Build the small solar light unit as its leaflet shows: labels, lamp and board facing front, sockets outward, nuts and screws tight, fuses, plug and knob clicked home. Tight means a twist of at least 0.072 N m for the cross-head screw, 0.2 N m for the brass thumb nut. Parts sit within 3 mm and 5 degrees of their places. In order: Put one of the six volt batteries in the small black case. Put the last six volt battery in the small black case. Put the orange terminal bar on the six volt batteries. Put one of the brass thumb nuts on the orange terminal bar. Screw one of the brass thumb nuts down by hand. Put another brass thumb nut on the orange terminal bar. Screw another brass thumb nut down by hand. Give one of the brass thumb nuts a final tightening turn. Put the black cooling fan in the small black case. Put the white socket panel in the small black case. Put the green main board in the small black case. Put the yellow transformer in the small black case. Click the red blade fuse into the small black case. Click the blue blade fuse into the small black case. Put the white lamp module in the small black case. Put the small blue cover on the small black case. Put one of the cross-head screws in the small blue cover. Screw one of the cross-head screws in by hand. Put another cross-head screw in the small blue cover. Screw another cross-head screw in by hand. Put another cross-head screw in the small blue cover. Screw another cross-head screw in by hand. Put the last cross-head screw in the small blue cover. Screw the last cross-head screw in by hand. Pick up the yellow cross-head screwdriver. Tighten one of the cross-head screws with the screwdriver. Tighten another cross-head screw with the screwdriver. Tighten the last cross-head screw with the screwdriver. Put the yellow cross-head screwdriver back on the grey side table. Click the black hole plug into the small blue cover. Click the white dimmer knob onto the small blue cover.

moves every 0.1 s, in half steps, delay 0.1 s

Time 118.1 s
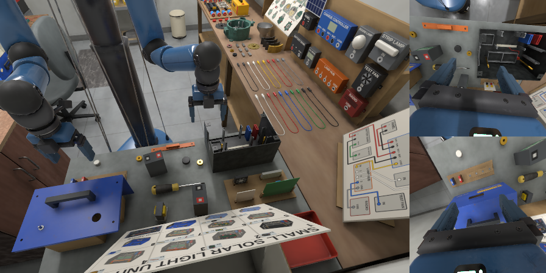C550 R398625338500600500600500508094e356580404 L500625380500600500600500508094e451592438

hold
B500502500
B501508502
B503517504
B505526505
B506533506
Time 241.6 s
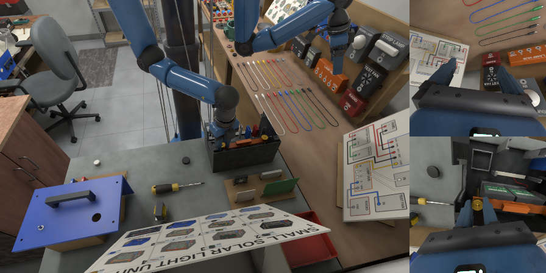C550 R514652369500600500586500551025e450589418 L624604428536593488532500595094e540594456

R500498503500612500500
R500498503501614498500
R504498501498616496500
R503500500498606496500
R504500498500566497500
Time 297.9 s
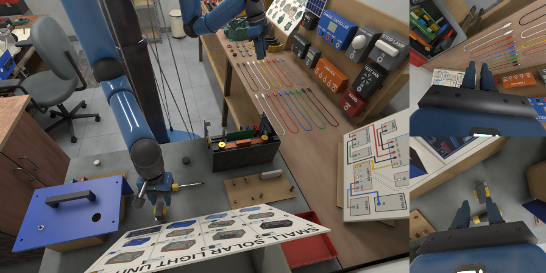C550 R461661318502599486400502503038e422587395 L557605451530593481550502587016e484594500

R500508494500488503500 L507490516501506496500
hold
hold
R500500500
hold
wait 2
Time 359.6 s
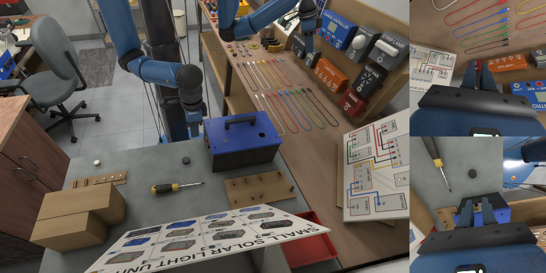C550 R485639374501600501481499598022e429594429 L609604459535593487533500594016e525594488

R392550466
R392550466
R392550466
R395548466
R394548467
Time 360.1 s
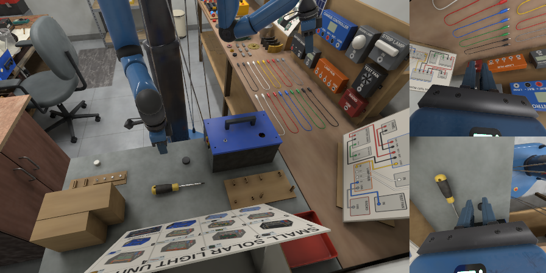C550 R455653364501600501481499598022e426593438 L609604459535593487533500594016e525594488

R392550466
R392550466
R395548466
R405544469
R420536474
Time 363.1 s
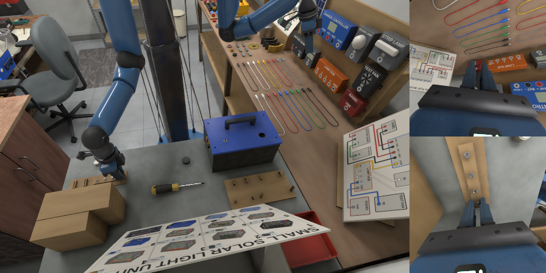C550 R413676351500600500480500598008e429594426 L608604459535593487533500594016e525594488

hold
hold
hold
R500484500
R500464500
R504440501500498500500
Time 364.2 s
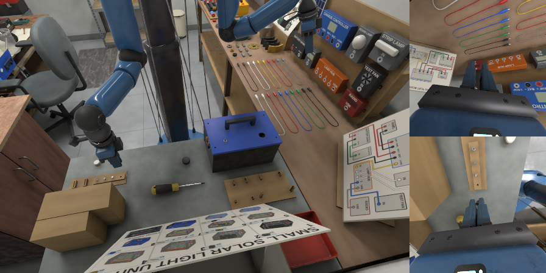C550 R417655352499600499473500596008e430594431 L608604459535593487533500594016e525594488

R598450518501454498500
R605464521501450498500
R610474525501446498500
R610480528501446498500
R610480528501446498500
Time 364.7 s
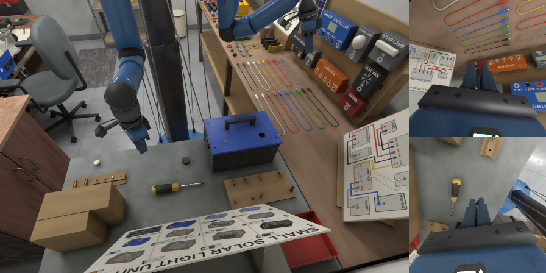C550 R446639357499600500432500573008e428594434 L608604459535593487533500594016e525594488

R610480531501446498500
R611482534501446498500
R609480535501446498500
R608480537501446498500
R607480538501444498500
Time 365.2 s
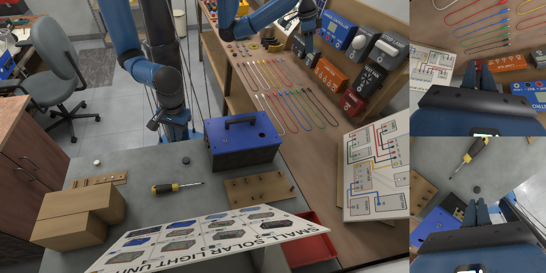C550 R476633366499600500405499530008e430594428 L608604459535593487533500594016e525594488

R607480541501444498500
R606480543501446498500
R606480545501446498500
R605480547501446498500
R605480550501446498500
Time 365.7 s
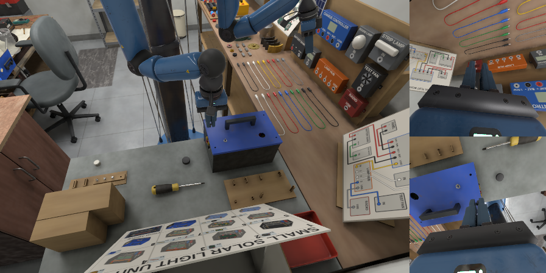C550 R505628377499600500402499479008e442593420 L608604458535593487533500594016e525594488

R603480551501446498500
R602480553501446498500
R601482554501446498500
R600488559501446498500
R597500559501446498500
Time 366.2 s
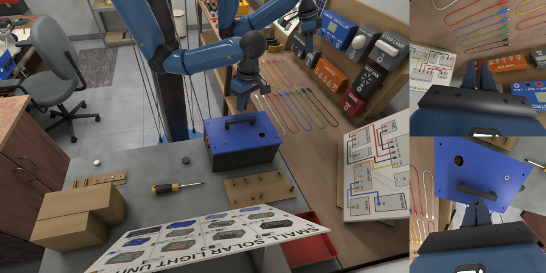C550 R531623389500600500422500437008e462587417 L608604459535593487533500594016e525594488

R587520553500452500500
R572538545498460499500
R549554532500472497500
R528562519501484498500
R513550509
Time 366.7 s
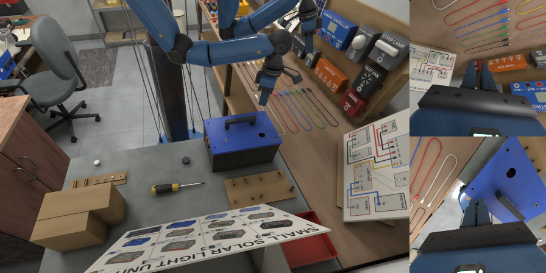C550 R555630404499600500458499409008e477580419 L609604459535593487533500594016e525594488

R503532503500498497500
R500516500
hold
hold
hold
hold
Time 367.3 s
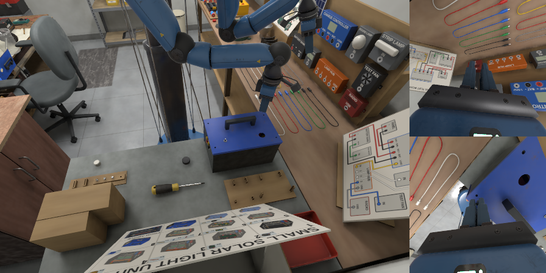C550 R556638405500600500461500408008e478580419 L608604459535593487533500594016e525594488

R507508498
R513518498
R510518498
R507514498500498500500
R503512500
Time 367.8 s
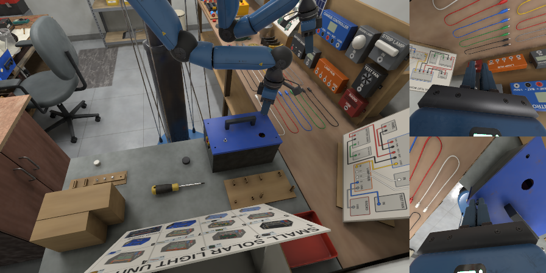C550 R558641405500600500461500408008e480578419 L608604459535593487533500594016e525594488

R500510500
R500510500
hold
hold
hold
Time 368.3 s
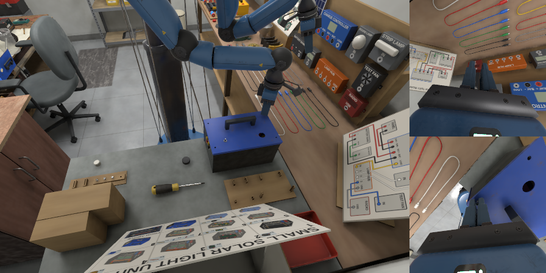C550 R559642404500600500462500407008e481578419 L608604459536593487533500594016e525594488

R499504502
R499500502
R499504502
R499508502
R499510502
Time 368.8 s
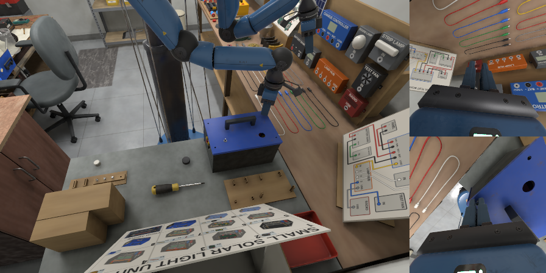C550 R559642404500600500462500407008e480578419 L608604458535593487533500594016e525594488

hold
hold
hold
R499504502
R499500502
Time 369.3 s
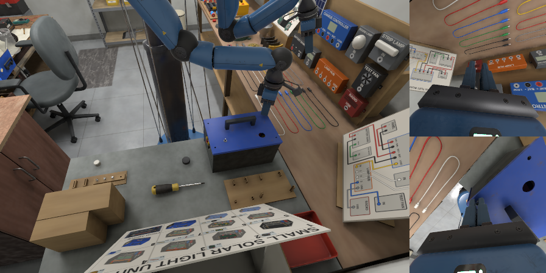C550 R559642404500600500462500408008e480578419 L608604459536593487533500594016e525594488

R499504502
R499508502
R499510502
hold
hold
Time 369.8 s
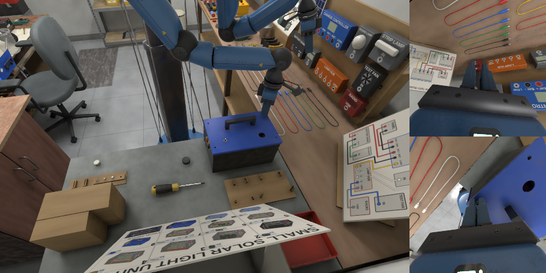C550 R559642405500600499462500408008e480578419 L608604459536593487533500594016e525594488

hold
R499504502
R499500502
R499504502
R499508502
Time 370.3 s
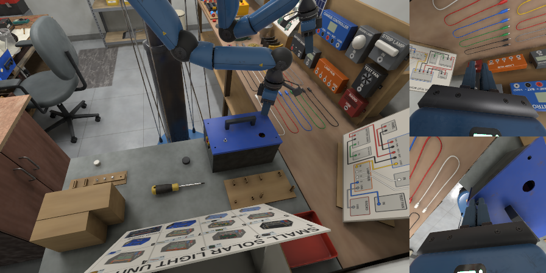C550 R559642405500600500462500407008e480578419 L608604459535593487533500594016e525594488

R499510502
hold
hold
hold
R497504500
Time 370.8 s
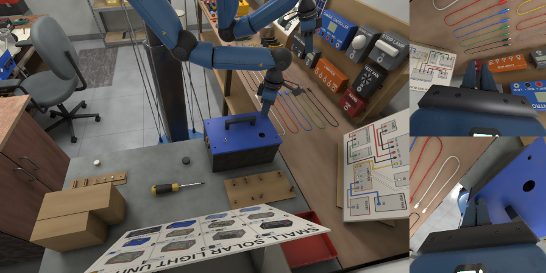C550 R559642405500600500462500408008e480578419 L608604459536593487533500594016e525594488

R497500500
R497504500
R499508502
R499510502
hold
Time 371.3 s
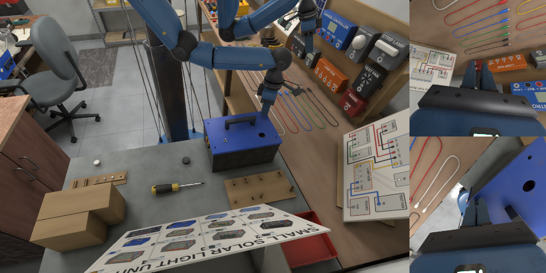C550 R559642405500600500462500408008e480578419 L608604459536593487533500594016e525594488

hold
hold
R497504500
R497500500
R497504500
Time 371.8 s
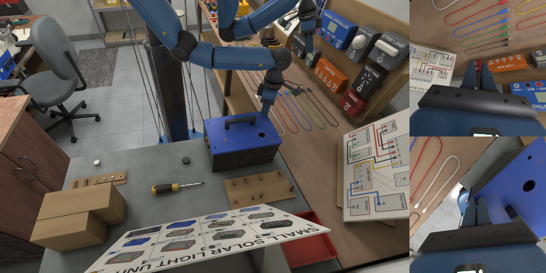C550 R559642405500600500462500407008e480578419 L608604459535593487533500594016e525594488

R497508500
R497510500
hold
hold
hold
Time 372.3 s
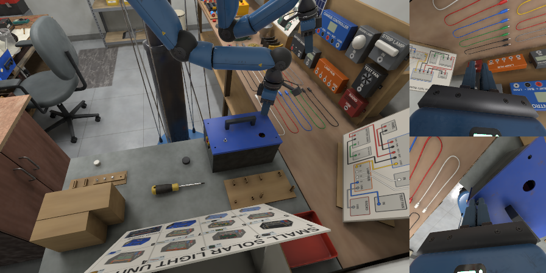C550 R559642405501600500462500407008e480578419 L608604459536593487533500594016e525594488

R497504500
R498500499
R498504499
R498508499
R498510499
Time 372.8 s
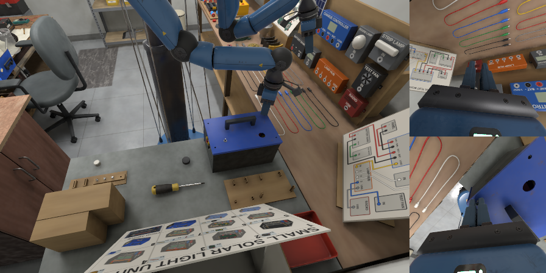C550 R558642405500600500462500407008e480578419 L608604459535593487533500594016e525594488

hold
hold
hold
R498504499
R498500499
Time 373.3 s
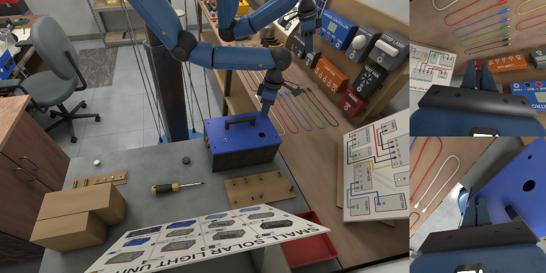C550 R559642405500600500462500407008e480578419 L608604459535593487533500594016e525594488

R498504499
R498508499
R500506500
hold
hold
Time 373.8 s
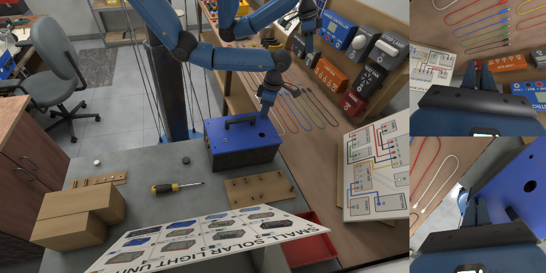C550 R558643404500600500462500407008e480578419 L608604458535593487533500594016e525594488

hold
R500500500
R500504500500508500500
R501504498500548500500
R503504500500588500500
R503504500500606500500
R501504498500608500500
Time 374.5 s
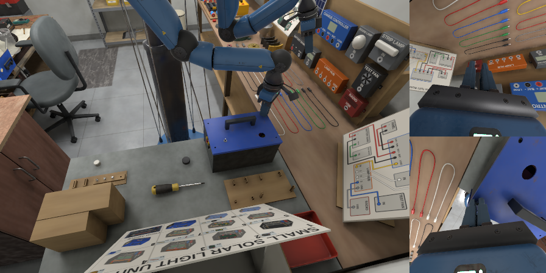C550 R558643405500600500432500426008e480578419 L608604459536593487533500594016e525594488

R501504498500608500500
R501504498498610499500
R501504498498610499500
R501504498500610500500
R501504498500610500500
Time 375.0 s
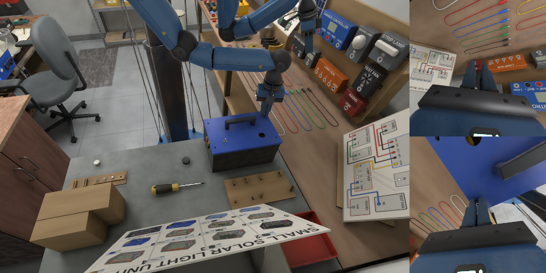C550 R558643405500600500401500511008e480578419 L608604459535593487533500594016e525594488

R501504498500610500500
R501504498500610500500
R501504498500608500500
R501504498500608500500
R501504498500610500500
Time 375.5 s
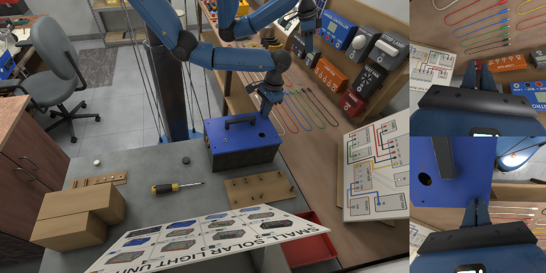C550 R558643404500600500469500595008e480578419 L608604459535593487533500594016e525594488

R501504498500610500500
R501504498500610500500
R500504500500610500500
R500504500500610500500
R500504500500608500500
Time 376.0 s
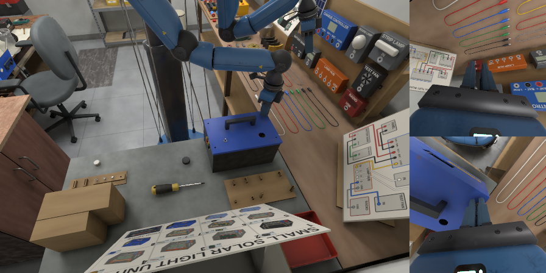C550 R558643404500600500559500581008e480578419 L608604459535593487533500594016e525594488

R500504500500608500500
R502504501500610500500
R503504500500610500500
R503504500500610500500
R503504500498610499500
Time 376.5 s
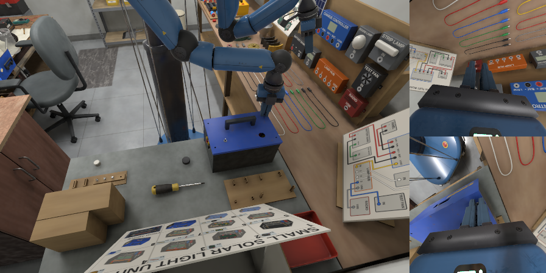C550 R558644404499600500598501479008e481578418 L608604459536593487533500594016e525594488

R503504500498608499500
R503504500500608500500
R503504500500610500500
R503504500498602499500
R503504500498564499500
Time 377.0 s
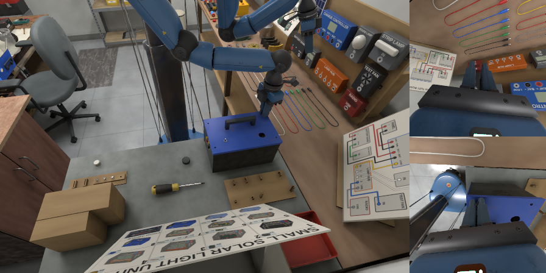C550 R558644404499600500531501405008e481578419 L608604459536593487533500594016e525594488

hold
hold
hold
R503502500501500498510
R503500500501492498507
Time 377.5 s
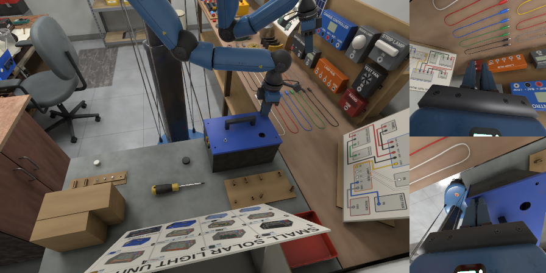C550 R558644404499600500503500400008e480578419 L608604459536593487533500594016e525594488

R503500500500454500500
R500500500500414500500
R500500500500396500500
R497500500500392500500
R499498502501392498500
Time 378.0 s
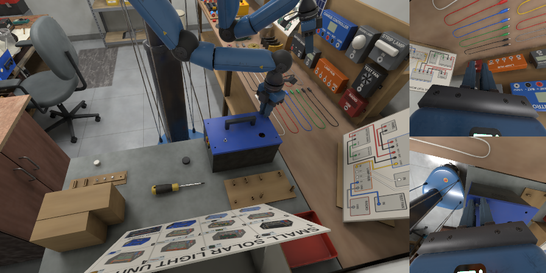C550 R559644404500600500564500423015e481578419 L609604459535593487533500594016e525594488

R500500500501392498500
R500500500500392500500
R500500500500392500500
R500498500500392500500
R500498500500392500500
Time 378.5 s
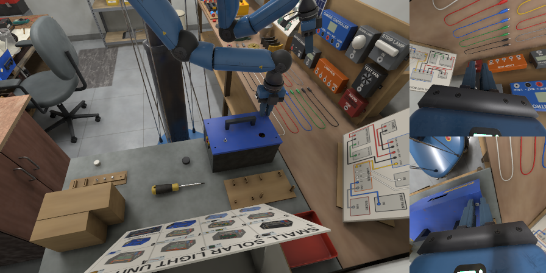C550 R559644404500600500599500517015e480578419 L608604459535593487533500594016e525594488

R500500500500392500500
R500500500500392500500
R498500499500392500500
R499500502500392500500
R499500502500392500500
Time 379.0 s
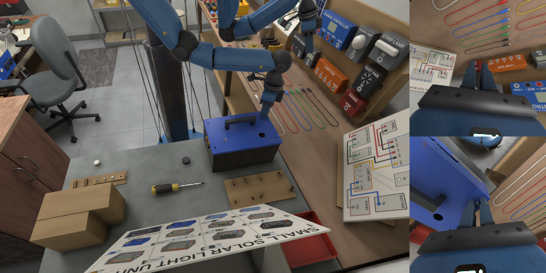C550 R559644404500600500535500594015e480578419 L608604459535593487533500594016e525594488

R500500500500392500500
R500500500500392500500
R500498500500390500500
R500498500500392500500
R500500500500392500500
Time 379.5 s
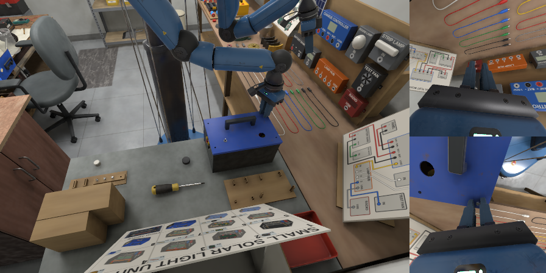C550 R559643404500600500436500577015e480578419 L608604459535593487533500594016e525594488

R500500500500392500500
R500500500500392500500
R500500500500392500500
R498500499501392498500
R497498500501392498500
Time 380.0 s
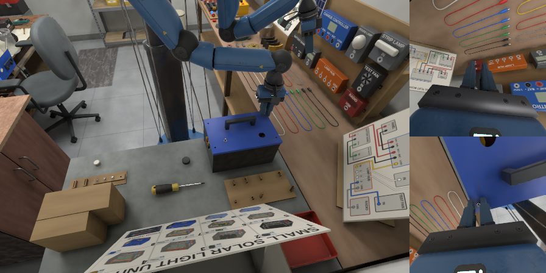C550 R559644404500600500400499494015e481578419 L608604459535593487533500594016e525594488

R499500502500392500500
R500500500500392500500
R500498500500400500500
R500498500500438500500
R500500500
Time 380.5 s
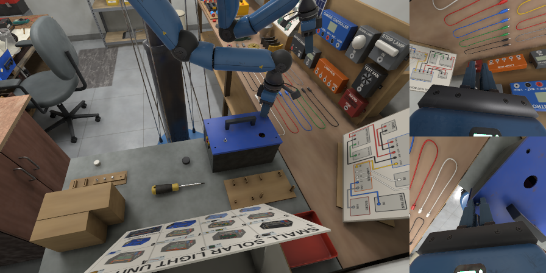C550 R559643404500600500458500409015e480578419 L608604459535593487533500594016e525594488

hold
R500500500500500500500
hold
R500500500498500499485
hold
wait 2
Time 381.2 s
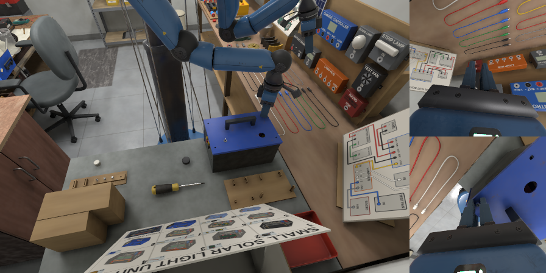C550 R559644404500600500462500408015e480578419 L608604459535593487533500594016e525594488

hold
hold
R500498500500508500500
R500498500500546500500
R500500500500588500500
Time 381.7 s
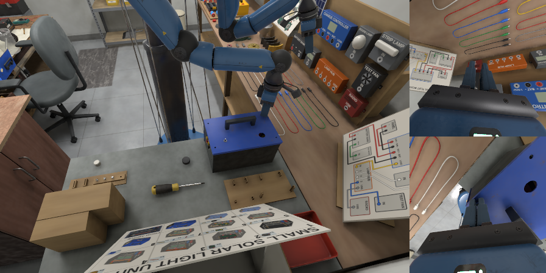C550 R559644404500600500459500409007e480578419 L608604459535593487533500594016e525594488

R500500500500604500500
R499500502500606500500
R499500502500608500500
R502500501500608500500
R502500501500608500500
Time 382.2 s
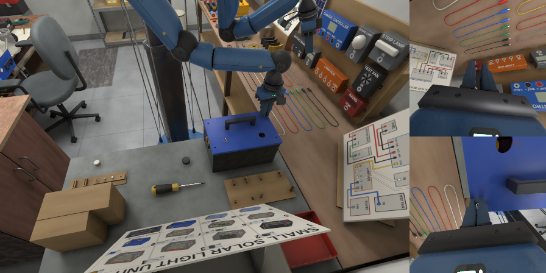C550 R558644404500600500402500480007e480578419 L608604458535593487533500594016e525594488

R502500501501608498500
R502500501501608498500
R503500503500608500500
R504500501500608500500
R504500501501608498500
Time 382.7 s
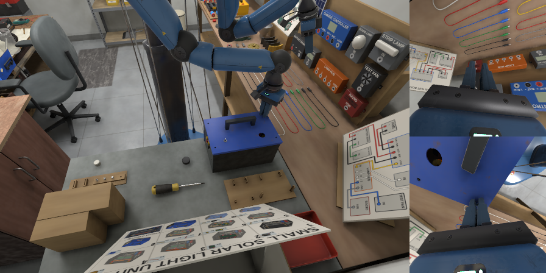C550 R558644404499600500434500575007e480578419 L608604458535593487533500594016e525594488

R504500501501610498500
R504500501500608500500
R506500500498608499500
R504500498498608499500
R504500498500608497500
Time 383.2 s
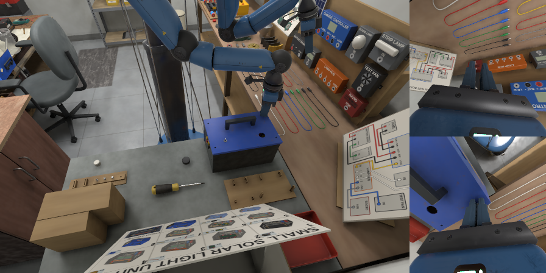C550 R558644405499600500532500595007e480578419 L608604459535593487533500594016e525594488

R504500498500608497500
R504500498500608500500
R504500498500608500500
R503500497498608499500
R503500497498608499500
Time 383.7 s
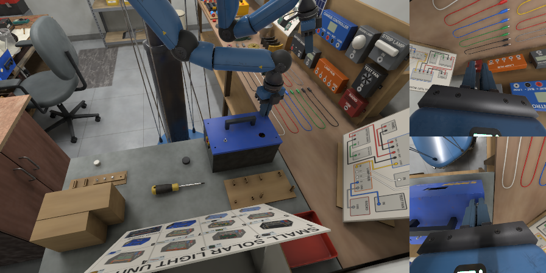C550 R558644405499600501598501520007e480578419 L608604459535593487533500594016e525594488

R503500497498608499500
R503500497498608499500
R500500497500610500500
R500500497500608500500
R500500497500608500500
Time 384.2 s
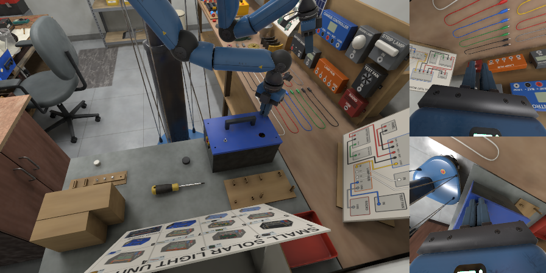C550 R559644405500600501566500425007e480578419 L608604459535593487533500594016e525594488

R500500497499600502500
R498500499499562502500
hold
R500500500498504499500
hold
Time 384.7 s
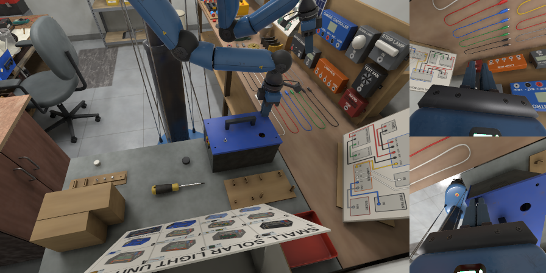C550 R559644404500600500503500400007e480578419 L608604459535593487533500594016e525594488

hold
R498500499500498500510
R498500499500498500508
hold
hold
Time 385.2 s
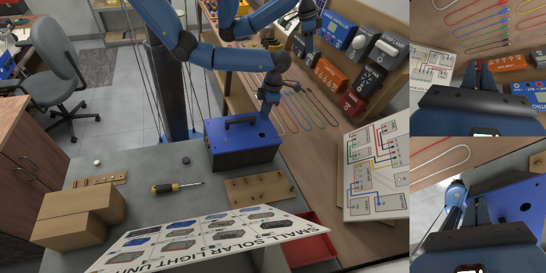C550 R559644404500600500503500400014e480578419 L608604459535593487533500594016e525594488

R500498500500494500500
R500498500500454500500
R502498501500412500500
R502500501500396500500
R500500500500392500500
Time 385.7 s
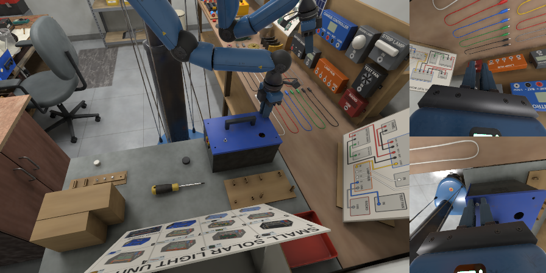C550 R559644404500600500537500407015e480578419 L608604458535593487533500594016e525594488

R500500500500392500500
R497500500500392500500
R499498502500392500500
R500498500500392500500
R500500500500392500500
